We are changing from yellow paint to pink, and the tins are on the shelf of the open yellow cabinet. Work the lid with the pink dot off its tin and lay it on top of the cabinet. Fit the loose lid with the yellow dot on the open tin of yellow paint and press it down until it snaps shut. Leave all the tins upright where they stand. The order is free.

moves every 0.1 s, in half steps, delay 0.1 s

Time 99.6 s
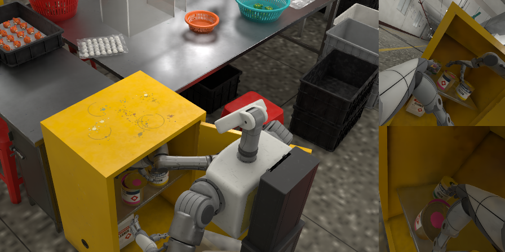C541 R449915619499600496401500515104t506466619i525635619m507635620r489636615e563875619 L476909551530531590592517464104t507525626i524373625m506373626r489373622e483861422

hold
hold
R502498500
R502502500t500503504i500497502m500497502r500498502
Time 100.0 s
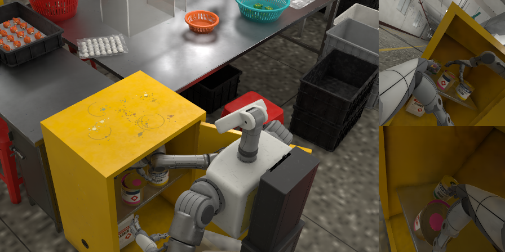C541 R449915619499600496401500515104t506466619i525635619m507635620r489636615e562874619 L476909551530531590592517464104t507525626i524373625m506373626r489373622e483861422

R500512500t501507506i500495504m500495504r500496504
R500520500i500495504m500495504r500496504
R500520500i500496504m500496504r500495504
R500514500t499501501i500499500m500500499r500495504
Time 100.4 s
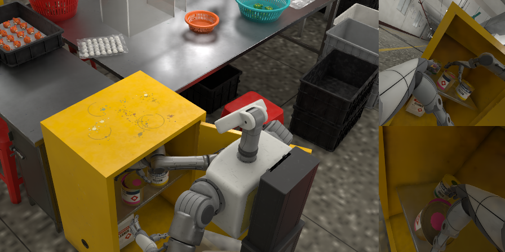C541 R449919619499600496401500515104t507473625i525629624m507630624r489630620e562875618 L476909551530531590592517464104t507525626i524373625m506373626r489373622e483861422

Rt500496498i500499500m500499500r500499501
R498500502i500497502m500496502r500498502
R496498502i500493505m500493506r500495504e494492510
Ri500490508m500490508r500491506e494488518
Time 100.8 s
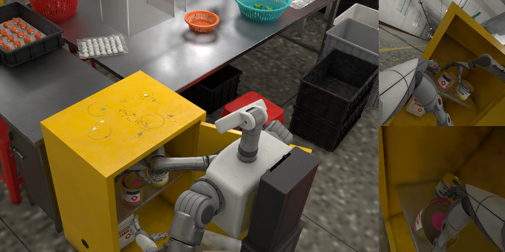C541 R448920619499600497401500515104t506469623i525625627m507625627r489626624e561874618 L476909551530531590592517464104t507525626i524373625m506373626r489373622e483861422

R498498502t500499499i500489507m500489507r500489507
R498496500500500500500i500489506m500488506r500489506e494490514
Ri500489505m500489504r500489504e496492512
Ri500496502m500496502r500495502
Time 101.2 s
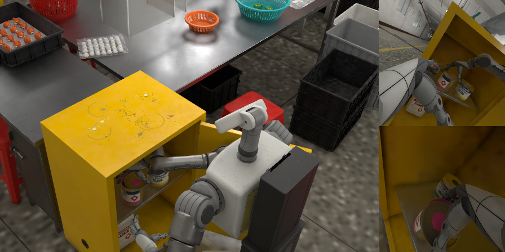C541 R448919619499600497401500515104t506468622i525613634m507613634r489614631e561872621 L476909551530531590592517464104t507525626i524373625m506373626r489373622e483861422

Ri500497501m500497501r500496501
Rt500502501i500497501r500497500
Rt500505503i500495502m500497501r500498500
Rt500505503i500495501m500497500r500494500 L502498500
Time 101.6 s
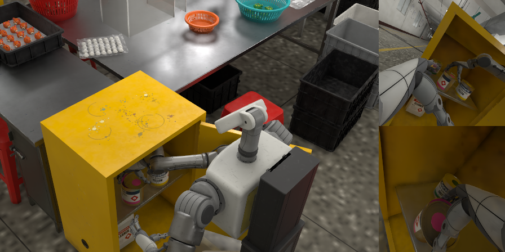C541 R447919619499600497401500515104t506470623i525611635m507611635r489609631e561872621 L476909551530531590592517464104t507525626i524373625m506373626r489373622e483861422

R502500500t500504502
Rt499500499m500498500
Rt499502501i499495500m500496500r500499500
Rt499502501
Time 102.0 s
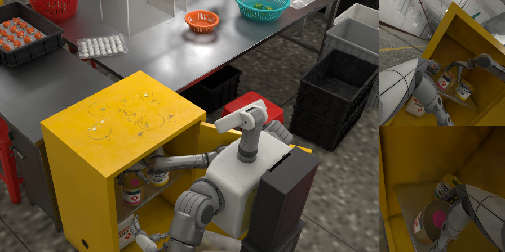C541 R447920619499600497401500515104t507476626i525607635m507609635r489606631e560872621 L476909551530531590592517464104t507525626i524373625m506373626r489373622e483861422

Rt499503501m500496500
Rt499503501i500496500m500497500r500499500
Rt499502501i500496501
Rt499501501
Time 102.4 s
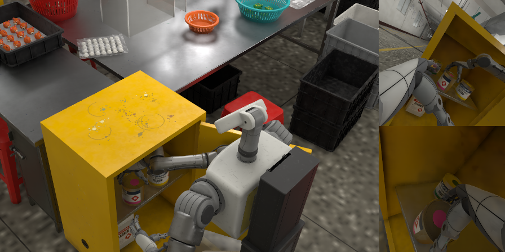C541 R447920619499600497401500515104t507479628i525604635m507606635r489605631e560872621 L476909551530531590592517464104t507525626i524373625m506373626r489373622e483861422

Rt499502500m500497500r500499500
Rt499502500i499496500
Rt499501500
Rt499500500r500499500
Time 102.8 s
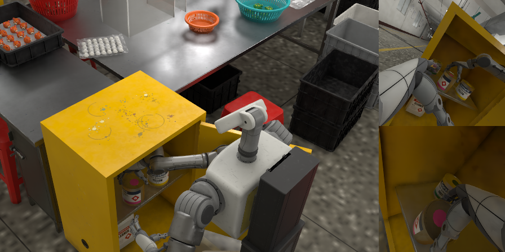C541 R447920619499600497401500515104t508480628i525603635m507605635r489604631e560872621 L476909551530531590592517464104t507525626i524373625m506373626r489373622e483861422

Rt499500500
Rt499501500r500499500
Rt499501500r500499500
Rt499501500
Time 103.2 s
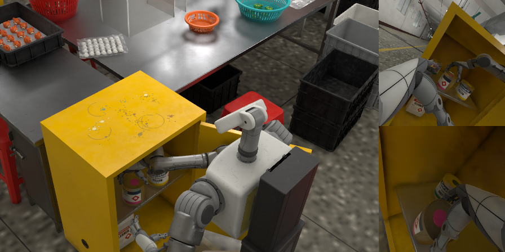C541 R447920619499600497401500515104t508480628i525603635m507605635r489603631e560872621 L476909551530531590592517464104t507525626i524373625m506373626r489373622e483861422

Rt499500500r500499500
Rt499500500
Rt499500500r500498500
R502492500500504502500t499501500
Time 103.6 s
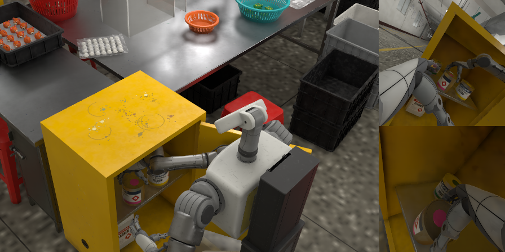C541 R447920619499600497401500515104t508480628i525603635m506605635r489603631e560872621 L476909551530531590592517464104t507525626i524373625m506373626r489373622e483861422

R502488500500506502500t499501500
R504486500500508502500t500506501i500493500m500494500
R504486502500508502500t500505501
R502486502500508502500t500505501r500498500
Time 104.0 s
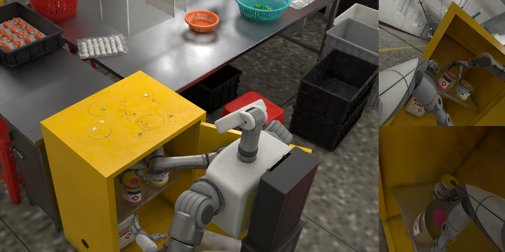C541 R447917620498600496402499520103t508483628i525601635m506602635r489602631e561873620 L476909551530531590592517464104t507525626i524373625m506373626r489373622e483861422

R502486500502508502500t499503501
R502486500502508502500t499503501
R502488500500506502500t499503501r500498500
R500492500t499503500m500499500
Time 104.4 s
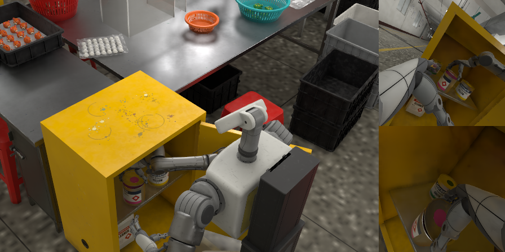C541 R447915620497600497403497525102t508482629i525600635m506600635r489601631e561874619 L476909551530531590592517464104t507525626i524373625m506373626r489373622e483861422

Rt499503500
Rt499503500
Rt499503501
R502496498t499503501
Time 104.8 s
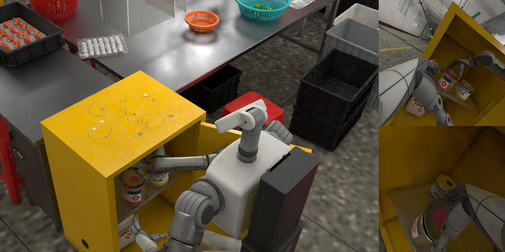C541 R447915620497600497403497525101t508483628i525600635m506600635r489601631e561874619 L476909551530531590592517464104t507525626i524373625m506373626r489373622e483861422

R506492496502504506500t499503501
R512486494504508512500t499503501
R516482492506508516500t499503501
R516482490506508516500t499503501
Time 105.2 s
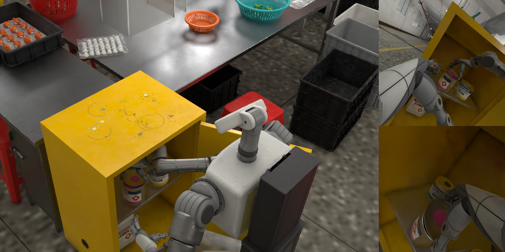C541 R449912619488599500405488529102t508482628i525600635m506600635r489601631e565877616 L476909551530530590592517464104t507525626i524373625m506373626r489373622e483861422

R514484490506510516500t499503501
R514482490506510516500t499503500
R518480488506510516500t499503500
R524480485506510516500t498503500e534514489
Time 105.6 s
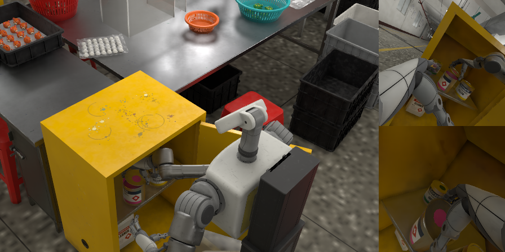C541 R451909617478597505409478535102t508483628i525600635m506600635r489601631e572882610 L476909551530530590592517464104t507525626i524373625m506373626r489373622e483861422

R539476475506510512500t498503501e542510497
R555472461504512510500t498503501e550516483
R569468449502512508500t498503501
R577466444502514506500t498503501
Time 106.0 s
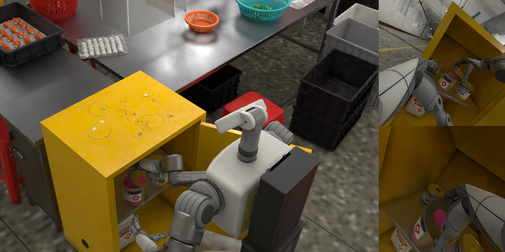C541 R461903610471595510414469541102t508482628i525600635m506600635r489601631e582885606 L476909551530531590592517464104t507525626i524373625m506373626r489373622e483861422

R579464440500512504500t498503501
R579462436500510502500t498503500
R575460436500508502500t498503500e543514449
R571458433500506500500t498503500e537512453
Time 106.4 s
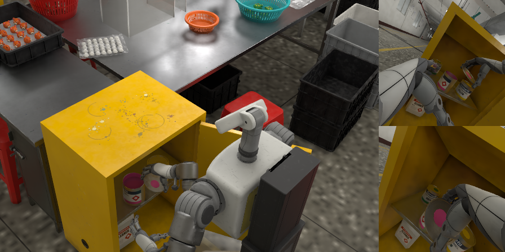C541 R477895597468594513419466548102t508482628i525600635m506600635r489601631e593890594 L476909551530530590592517464104t507525626i524373625m506373626r489373622e483861422

R567460435498504498500t498503501e524504479
R561460439498502496500t498503501e512500498
R547468453498500496500t498503501e504500498
R533478467498498496500t498503500i499495501
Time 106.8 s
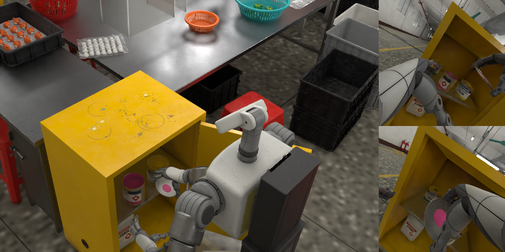C541 R489887585469594512420467550102t508482628i525600635m506600635r489601631e598890591 L476909551530530590592517464104t507525626i524373625m506373626r489373622e483861422

R518488480t498503500
Rt498503500
Rt498503501
Rt498503501
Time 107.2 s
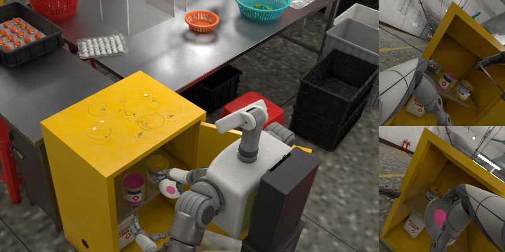C541 R491886583471595512419469549102t508482628i525600635m506600635r489601631e598891589 L476909551530531590592517464104t507525626i524373625m506373626r489373622e483861422

Rt498503501
R502494500t498503500e498494500 L502492500e500494500
R502482500t497503500e498482500 L502482500e500484500
R502468500t497503500e498470500 L502470500e500470500
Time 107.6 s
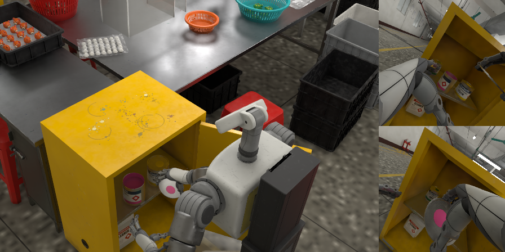C541 R491884583471595512419469549102t508482628i525600635m506600635r489600631e598889589 L476907551530530590592517464104t507525626i524373625m506373626r489373622e483859422

R502458500t497503501e498462498 L502458500e500462500
R502450500t497503501e494458498 L502448500e502456498
R502448500t497503501m500499500e492458498 L502446500e502454496
R502452500t497504500i500496500e494458500 L502452500e500458498
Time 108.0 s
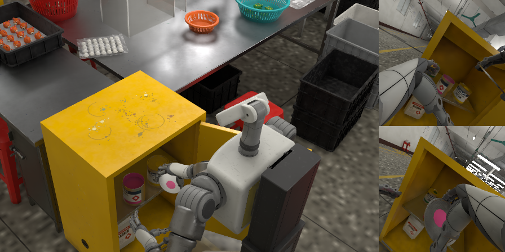C541 R491875582471595512419469549102t508482628i525600635m506600635r489600631e597881589 L476898551530531590592517464104t507525626i524373625m506373626r489373622e483851421

R502456500t497504500e496460500 L502456500e500460500
R502460500t497503500e500460500 L502460500e500460502
R502458500t497503501i499496501e500458500 L502458500e500460502
R502460500t497503501e500458500 L502458500e498458502
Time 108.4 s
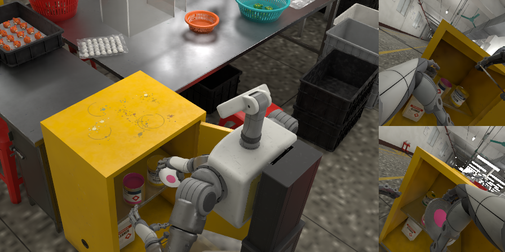C541 R491866582471595512419469549102t508482628i525600635m506600635r489600631e596873589 L476889551530531590592517464104t507525626i524373625m506373626r489373622e483842421

R502458500t497503501e500458500 L502456500e500458502
R504456500t497503500e500458500 L502456500e500458500
R504458500t497503500e500458500 L504458500e500460502
R502460500t497503500e500458500 L502460500e498460502
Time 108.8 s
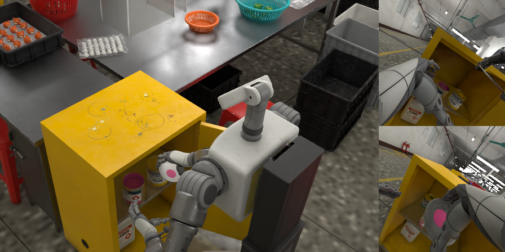C541 R491857582471595512419469549102t508482628i525600635m506600635r489600631e597864589 L476880551530531590592517464104t507525626i524373625m506373626r489373622e483833421

R502460500t497503501e500458500 L502460500e498460502
R502456500t497503501e498458500 L502456500e500458502
R502456500t497504501e500458500 L502456500e500458502
R502456500t497504500e498456500 L502456500e500458502
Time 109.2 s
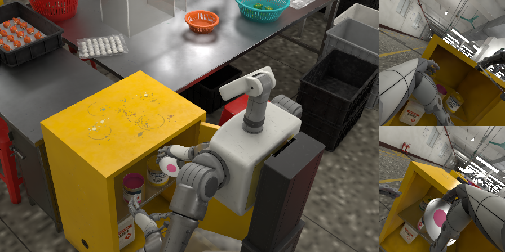C541 R491849582471595512419469549102t508482628i525600635m506600635r489600631e597855589 L476872551530531590592517464104t507525626i524373625m506373626r489373622e483825421

R504458500t496504500e500458500 L502458500e500458502
R504464500t496503500e504458500 L502464500e498460504
R502474500t496503501e508462500 L502474500e496466506
R502486500t496503501e504478500 L502486500e498482504
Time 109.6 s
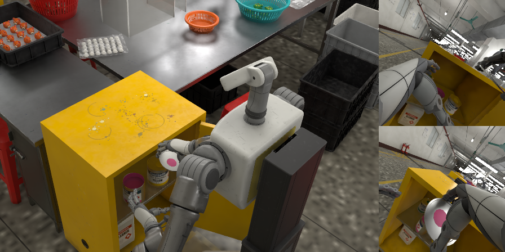C541 R491842582471595512419469549102t508482628i525600635m506600635r489600631e598846589 L476865551530530590592517464104t507525626i525373625m506373626r489373622e483816422

Rt496504501e500494500 Le500496502
Rt496504500 L502498500
Rt496504500
Rt496503500
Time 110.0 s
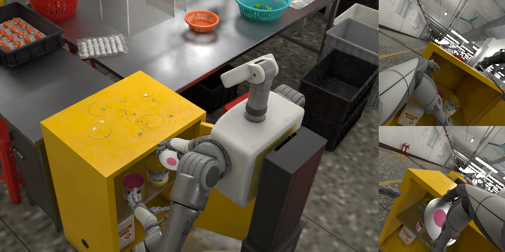C541 R491841582471595512419469549102t508482628i525600635m506600635r489600631e598846589 L476864551530531590592517464104t507525626i524373625m506373626r489373622e483816422

Rt496503500
R496486508t496503500
R486468518498496500500t496504501
R471452531496492500500t496504501e447492537
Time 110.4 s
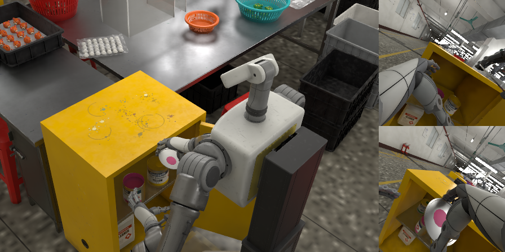C541 R490838584471595511418469549102t508482628i525600635m506600635r489600631e595845590 L476864551530530590592517464104t507525626i524373625m506373626r489373622e483816422

R459446545494490498500t496504501e433480569
R449456561492490496500t496504500e430474577
R443474571490490494500t496504500e437472569
R438488577488492492500t496503500e445472561
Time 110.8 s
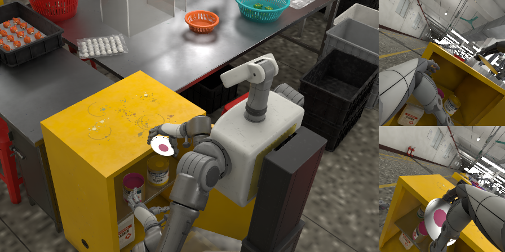C541 R479831595474596503414475544101t508483628i525600635m506600635r489600631e581841604 L476864551530531590592517464104t507525626i524373625m506373626r489373622e483816422

R438494577488492492500t496503501m500499500
R438498577488492492500t496503501i500495500
R438498579488492492500t496504501
R438498579488494490500t496504500i500496500
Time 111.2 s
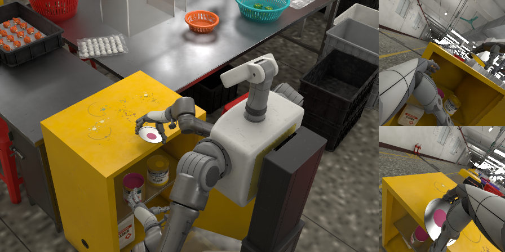C541 R466830611481598493410485540102t508482628i525600635m506600635r489600631e571834616 L476864551530531590592517464104t507525626i524373625m506373626r489373622e483816422

R438500577488494490500t496504500
R449510563490494492500t496504500
R463520547490496494500t496503501
R479528530492498494500t496503501
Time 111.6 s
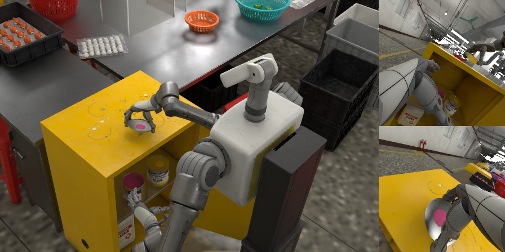C541 R454833624489598483407496537101t508482628i525600635m506600635r489600631e562826624 L476864551530531590592517464104t507525626i524373625m506373626r489373622e483816422

R492530516496500496500t496503501
R498528506498500498500t496504500
R502524502498500498500t496504500
R502516500498500498500t496504500
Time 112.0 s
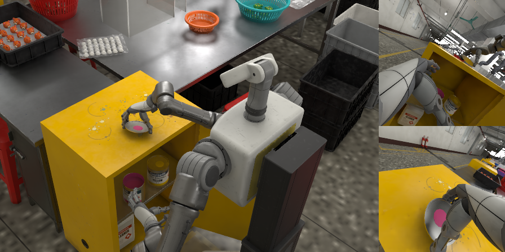C541 R453839626492598481407500537101t508483628i525600635m506600635r489600631e561826624 L476864551530531590592517464104t507525626i524373625m506373626r489373622e483816421

Rt496503500
Rt498501500i500498500
Rt500499500i500501500m500501500r500501500
hold
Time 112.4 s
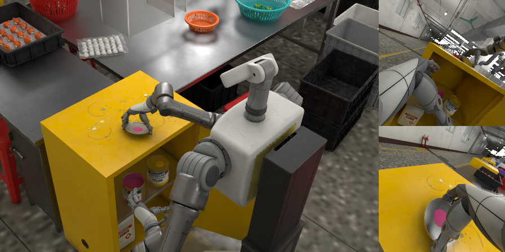C541 R453839626492598481407500537102t508482628i525601635m506600635r489600631e561826623 L476864551530531590592517464104t507525626i524373625m506373626r489373622e483816422

Rt500499500i500501500m500502500r500502500
Ri500501500
Rt500498499i500502500m500504500r500503500
Rt499493498i500507500m500510501r500507500
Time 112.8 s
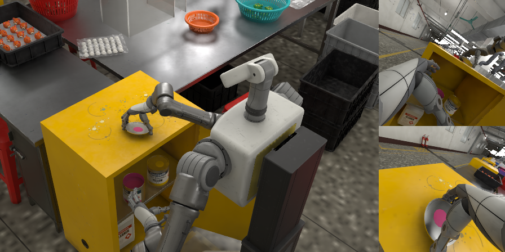C541 R453839626492598481407500537104t508480627i525603635m506600634r489603631e561826623 L476864551530531590592517464104t507525626i524373625m506373626r489373622e483816422

Rt499489495i500512499m500518499r500513499
Rt499489493i500517495m500522496r500517495
Rt499489491i500518490m500529486r500518492
Rt500494494m500516489
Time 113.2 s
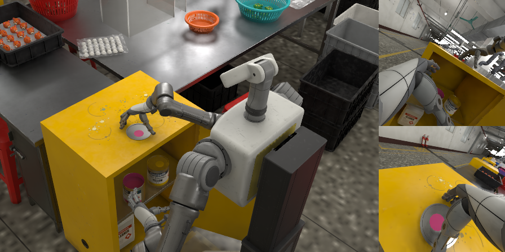C541 R453840626492598481407500537104t506465619i525622629m507630627r489623625e561826623 L476864551530531590592517464104t507525626i524373625m506373626r489373622e483816422

Rt500497497m500505495r500508495
Rt500501500i500503498m500496501
Rt500502501m500496502
Rt500503502
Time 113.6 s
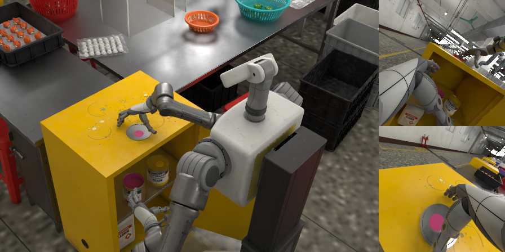C541 R453839626492598481407500537104t506465618i525627625m507629625r489628622e561826623 L476864551530531590592517464104t507525626i524373625m506373626r489373622e483816422

Rt500503502
Rt500503503m500499500
Rt500503503
Rt500501503
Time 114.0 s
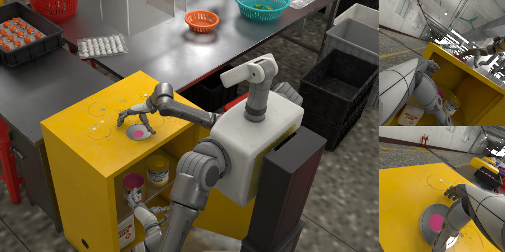C541 R453839626492598481407500537104t506468621i525628625m507628625r489628622e561826623 L476864551530531590592517464104t507525626i524373625m506373626r489373622e483816422

Rt500501503
Rt500503502
Rt500504502
hold
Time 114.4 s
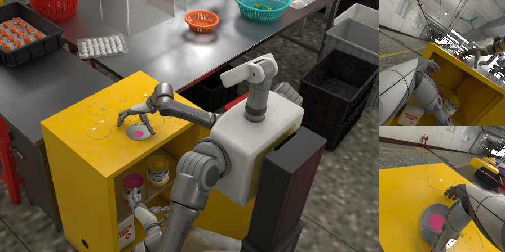C541 R453839626492598481407500537104t507472625i525628625m507628625r489628622e561826623 L476864551530531590592517464104t507525626i524373625m506373626r489373622e483816422

hold
Rt500501500
hold
hold
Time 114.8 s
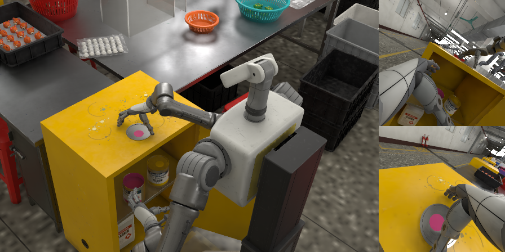C541 R453839626492598481407500537104t507475626i525628625m507628625r489628622e561826623 L476864551530531590592517464104t507525626i524373625m506373626r489373622e483816422

hold
hold
R504498500
hold
